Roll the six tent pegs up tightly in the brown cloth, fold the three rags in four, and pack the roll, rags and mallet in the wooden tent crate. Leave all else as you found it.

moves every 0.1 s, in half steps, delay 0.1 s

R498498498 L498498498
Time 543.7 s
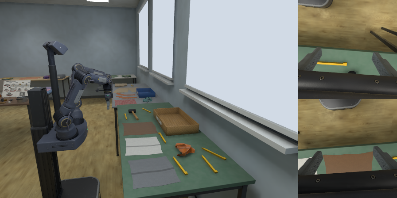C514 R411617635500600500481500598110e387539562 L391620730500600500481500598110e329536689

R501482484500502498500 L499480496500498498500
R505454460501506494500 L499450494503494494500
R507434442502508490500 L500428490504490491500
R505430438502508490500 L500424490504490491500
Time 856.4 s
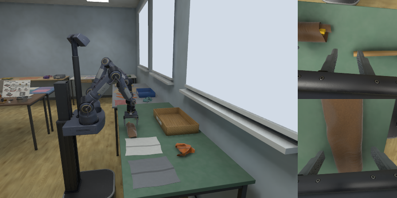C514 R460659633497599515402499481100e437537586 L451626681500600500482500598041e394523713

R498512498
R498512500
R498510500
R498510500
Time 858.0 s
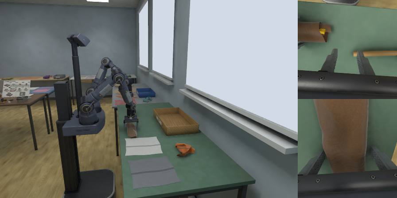C514 R460669633498599514402500481100e442542591 L451626681500600500482500598041e394523713

R498500500
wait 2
R496498499500502500493
R496498499502502500484
R494498499
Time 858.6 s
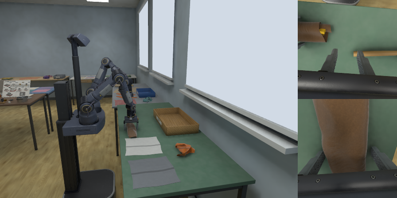C514 R460669632498599514402500482100e443542592 L451626681500600500482500598041e394523713

R494500499500500500475
R494500499
R494500499500500500491
hold
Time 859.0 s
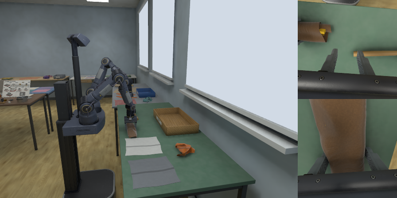C514 R459669632497599515402500482075e442542591 L451626681500600500482500598041e394523713

R494498499500500500490
R494500499500500500490
R494500499
hold
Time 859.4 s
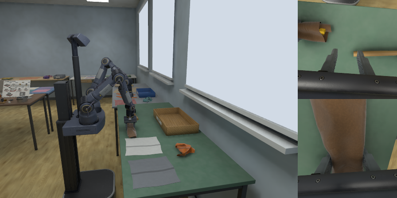C514 R459669632497599515402500482057e442542591 L451626681500600500482500598041e394523713

hold
hold
hold
hold
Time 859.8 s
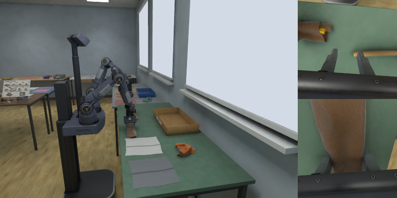C514 R458670632497599515402500482057e442542592 L451626681500600500482500598041e394523713

hold
R498498500500500500497
hold
hold
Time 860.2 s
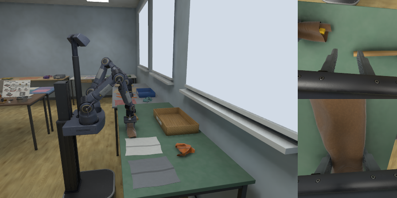C514 R458669632497599515402500482057e442542591 L451626681500600500482500598041e394523713

hold
R498500500500500500497
hold
R498500500500500500497
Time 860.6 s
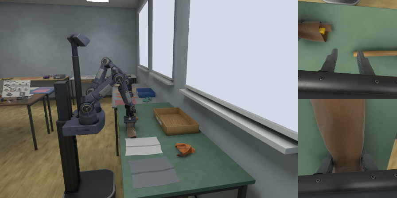C514 R458669632497599515402500482051e442542591 L451626681500600500482500598041e394523713

hold
R498500500500500500497
hold
R498498500500500500497
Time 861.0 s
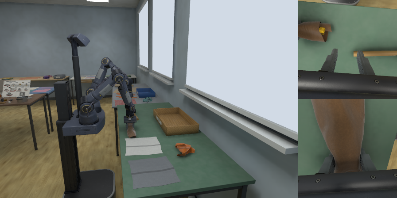C514 R458670632497599515402500482046e442542591 L451626681500600500482500598041e394523713

hold
R498500500500500500497
hold
R498500500500500498497
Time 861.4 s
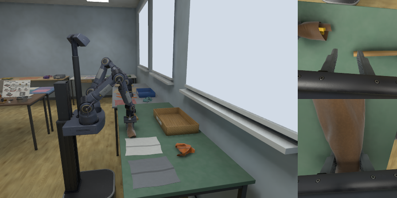C514 R458669632497599515402499482042e442542591 L451626681500600500482500598041e394523713

hold
R498500500500500500497
hold
R500500500500500500497
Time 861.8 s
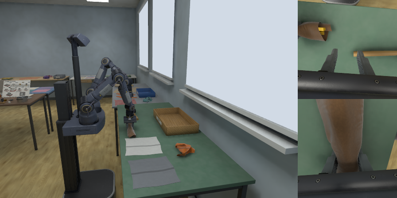C514 R458669632497599515402500482037e442542591 L451626681500600500482500598041e394523713

hold
R498500500500500500497
hold
R498500500500500500497
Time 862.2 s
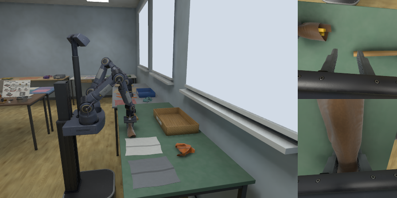C514 R458669632497599515402500482035e442542591 L451626681500600500482500598041e394523713

hold
R498500500500500498497
hold
hold
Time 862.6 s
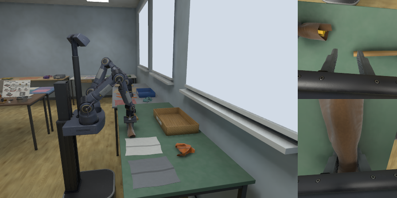C514 R458669632497599515402500482033e442542591 L451626681500600500482500598041e394523713

hold
hold
R500490502500500500497
R499482504
R499478504500500500497
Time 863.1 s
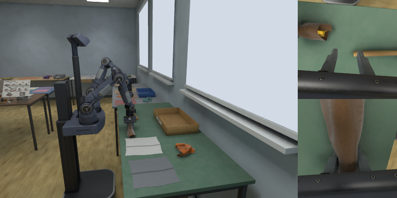C514 R458669632497599515402500482032e442542591 L451626681500600500482500598041e394523713

R497478504
R497476504
R499476504500500500497
R499476504500500500497
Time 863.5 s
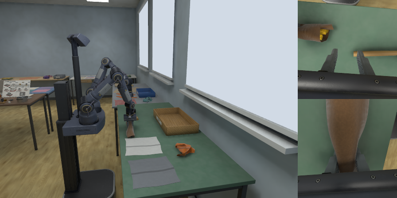C514 R458665633497599515402500482030e440539590 L451626681500600500482500598041e394523713

R499476504500500500497
R497478504500500500497
R497480504
R498486502500500500497
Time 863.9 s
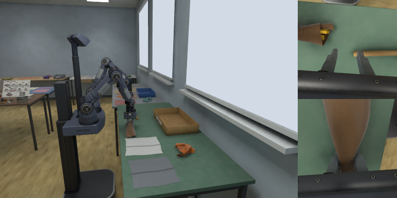C514 R458660634497599515402500482025e437537588 L451626681500600500482500598041e394523713

hold
R498498500500500500497
hold
R498500500500500500497
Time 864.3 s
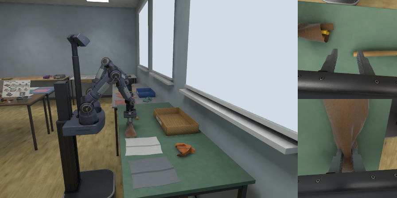C514 R458658634497599515402500482019e436536588 L451626681500600500482500598041e394523713

hold
R498500500500500500497
hold
R498500500500500500497
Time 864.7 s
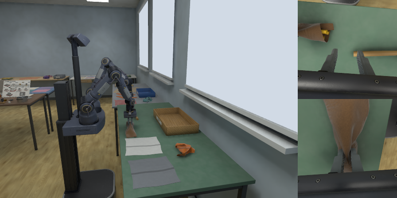C514 R458658634497599515402500482014e436536588 L451626681500600500482500598041e394523713

hold
R498500500500500500497
hold
R498500500500500500497
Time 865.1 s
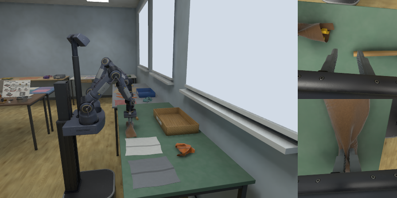C514 R458658634497599514402500482007e436536588 L451626681500600500482500598041e394523713

hold
hold
hold
hold
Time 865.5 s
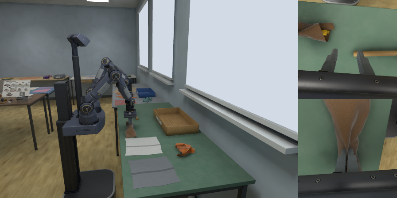C514 R458658634497599514402499482003e436536588 L451626681500600500482500598041e394523713

hold
hold
R498498500500500498500
R496500497501500494500
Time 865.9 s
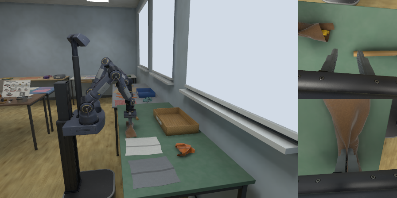C514 R458658634497599514402500482003e436536588 L451626681500600500482500598041e394523713

R492500497502500488500
R490502498503500486500
R490502500503500484500
R490500498503498484500
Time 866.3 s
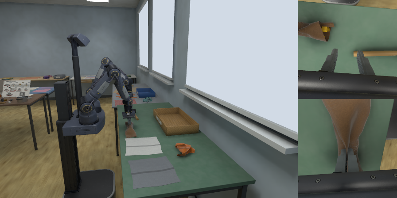C514 R457659634505599516402508482003e434534590 L451626681500600500482500598041e394523713

R490500498503498486500
R490502498504500487500
R490504498503500486500
R490502498503500486500
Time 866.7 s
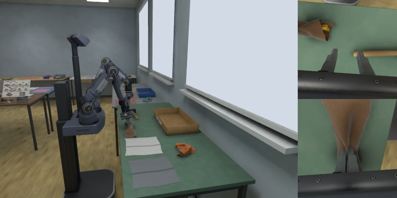C514 R455659634515597519403519482003e430530597 L451626681500600500482500598041e394523713

R492502499503500486500
R490504498502500488500
R490502498502500488500
R490502498503500486500
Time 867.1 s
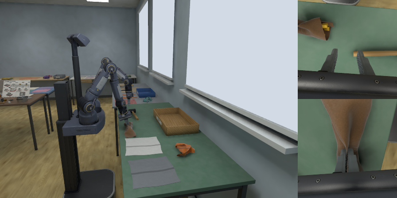C514 R454660634524595520406528482003e424529610 L451626681500600500482500598041e394523713

R490502498503500486500
R492504499503500486500
R492504497502500488500
R491504496502500488500
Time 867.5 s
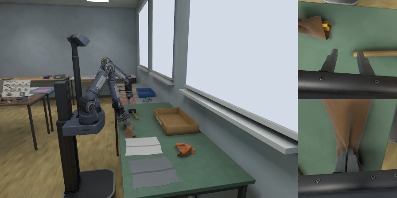C514 R452661633533592522409537482003e418530624 L451626681500600500482500598041e394523713

R490504498502500488500
R492504497502500490500
R492506497502500490500
R492506497502500490500
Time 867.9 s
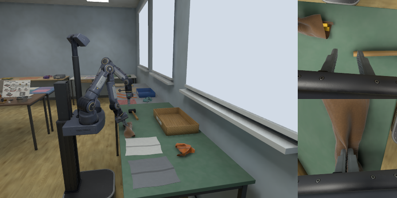C514 R451662633540589524412544483003e414534634 L451626681500600500482500598041e394523713

R498498500500500500500
hold
R502500498
hold
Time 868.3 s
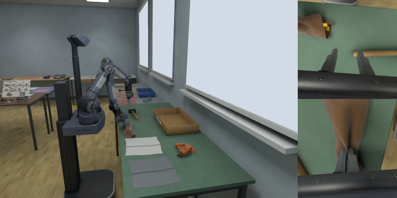C514 R451662633541588524413546483003e413535636 L451626681500600500482500598041e394523713

hold
hold
R498498500500500502533
R498494500499500508500
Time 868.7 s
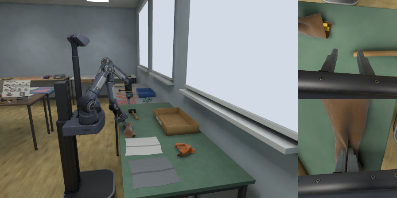C514 R451662633541588524413545483003e413535636 L451626681500600500482500598041e394523713

R500488500497502514540
R502482498497502518540
R502482498497500518540
R502484498496500520529
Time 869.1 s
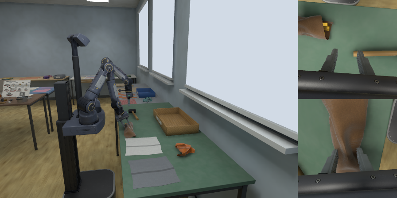C514 R451659633532592521408536483047e415530625 L451626681500600500482500598041e394523713

R502486498496500522532
R504488499496500522500
R504492499496500522514
R504496501496500522500
